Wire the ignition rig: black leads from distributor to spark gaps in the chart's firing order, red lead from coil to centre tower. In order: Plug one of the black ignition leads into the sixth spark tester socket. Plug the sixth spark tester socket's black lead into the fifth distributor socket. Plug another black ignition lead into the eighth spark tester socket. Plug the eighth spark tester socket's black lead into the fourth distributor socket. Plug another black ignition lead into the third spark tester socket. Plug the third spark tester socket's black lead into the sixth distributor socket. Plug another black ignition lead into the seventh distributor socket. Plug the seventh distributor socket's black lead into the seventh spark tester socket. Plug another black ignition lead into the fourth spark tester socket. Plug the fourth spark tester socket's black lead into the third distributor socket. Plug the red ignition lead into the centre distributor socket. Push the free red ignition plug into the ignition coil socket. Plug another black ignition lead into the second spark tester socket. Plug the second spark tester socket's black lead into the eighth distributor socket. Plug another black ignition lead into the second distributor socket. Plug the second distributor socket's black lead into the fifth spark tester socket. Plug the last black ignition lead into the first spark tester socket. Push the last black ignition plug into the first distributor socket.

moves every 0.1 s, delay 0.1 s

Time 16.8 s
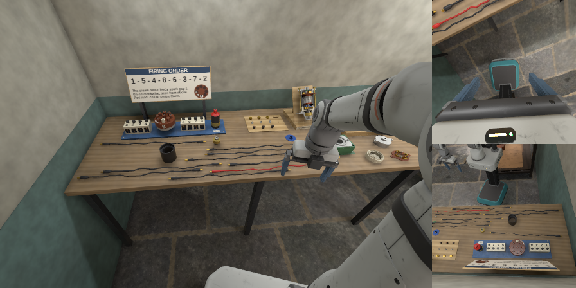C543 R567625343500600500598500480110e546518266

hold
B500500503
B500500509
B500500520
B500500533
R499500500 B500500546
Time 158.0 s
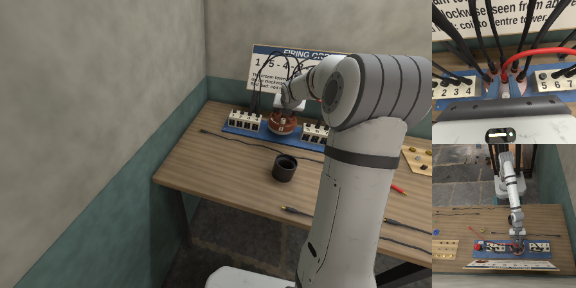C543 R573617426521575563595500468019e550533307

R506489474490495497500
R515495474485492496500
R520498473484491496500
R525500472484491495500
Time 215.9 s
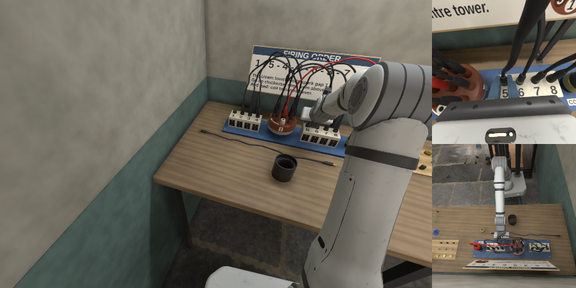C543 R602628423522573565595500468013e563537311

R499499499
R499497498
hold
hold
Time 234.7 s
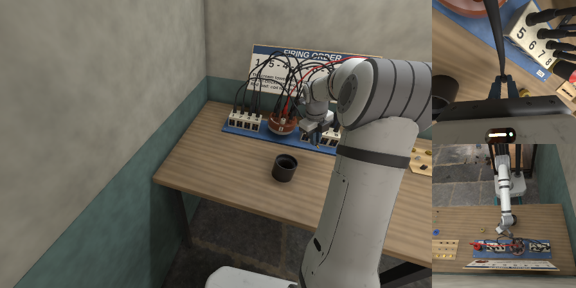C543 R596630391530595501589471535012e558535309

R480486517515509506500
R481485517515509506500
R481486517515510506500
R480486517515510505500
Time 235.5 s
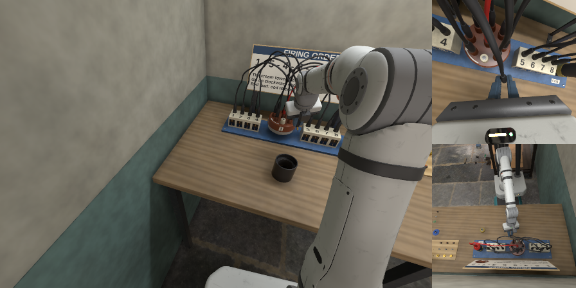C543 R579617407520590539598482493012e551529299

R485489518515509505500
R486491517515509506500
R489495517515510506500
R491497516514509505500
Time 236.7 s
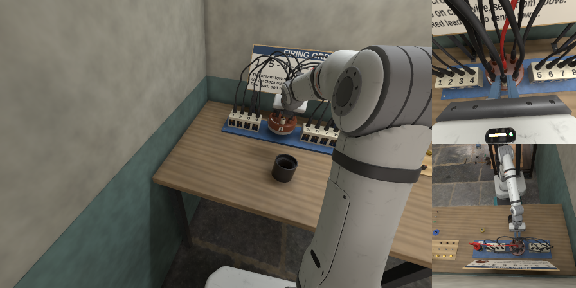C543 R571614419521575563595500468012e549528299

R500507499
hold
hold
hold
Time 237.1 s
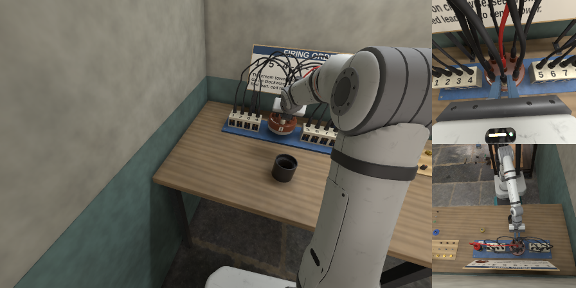C543 R571617419521574564595501469012e549529300

R501512501
R501520503
R502523503
R502526504
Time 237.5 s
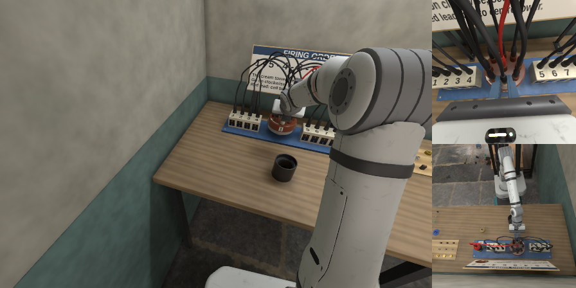C543 R571619420521573565595501469012e549529302

R502524504
R502521504
R501510501
R500499499
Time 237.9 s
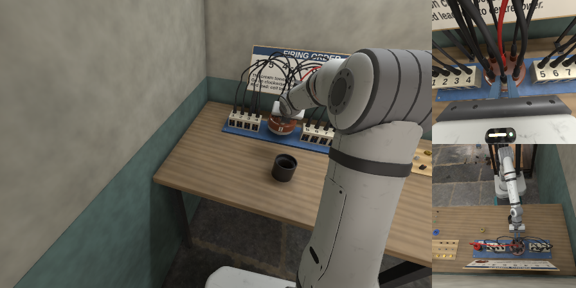C543 R571620419521573565595501469012e549529302

R500497498
hold
hold
R500497498499500500510
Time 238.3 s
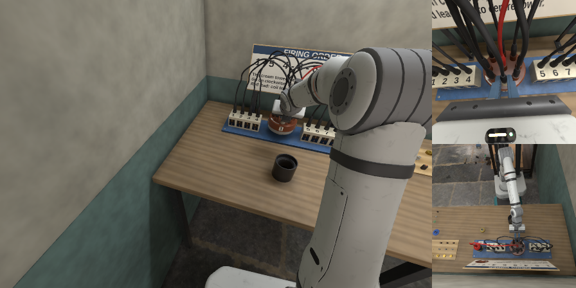C543 R571619418520575563595501469012e549529301

R500497498499500500506
hold
hold
R499499499
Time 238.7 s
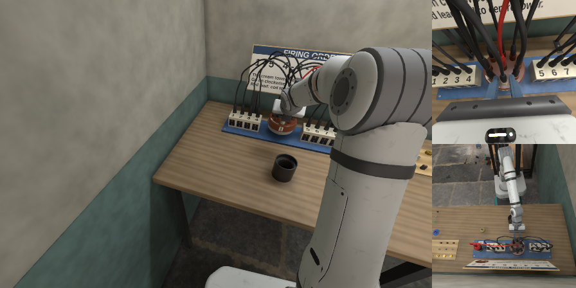C543 R571619418520575563595500469018e549529301

R497492490
R493485480500500500506
R489482469
R486485460
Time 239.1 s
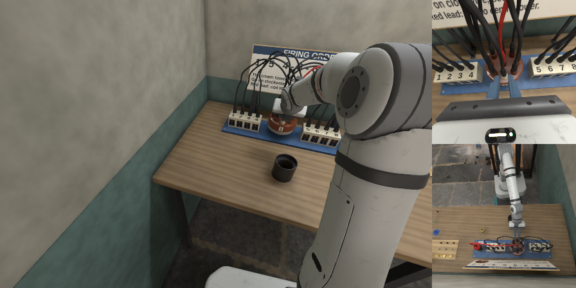C543 R568614410520575563595500469019e547525292

R485488454
R484490452
R484493454
R485494459
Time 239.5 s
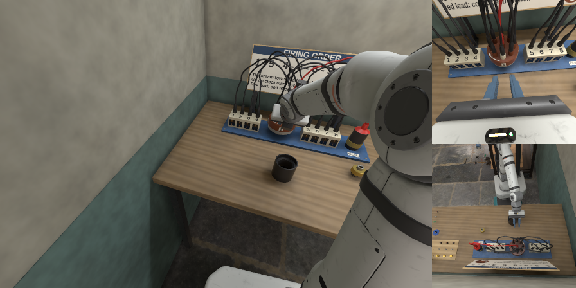C543 R562609390521575563595500469024e544519272

R491497475
hold
R500501501
hold
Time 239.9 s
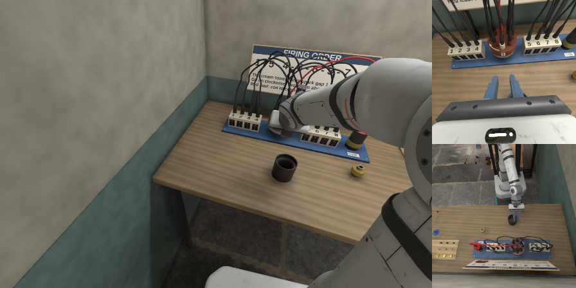C543 R559608384520575563595500469024e543518266

hold
hold
hold
hold
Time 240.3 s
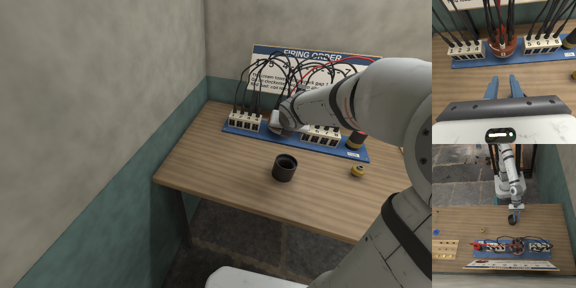C543 R559608384520575563595500469024e544518266

hold
hold
hold
hold
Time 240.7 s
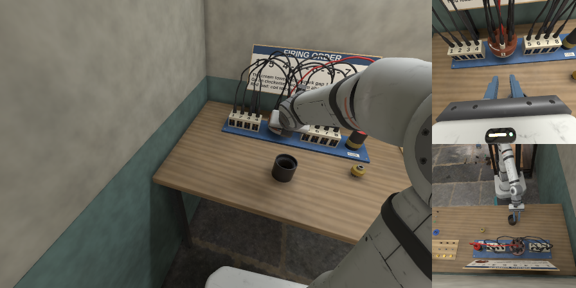C543 R559608384520575563595500469024e544518266

done
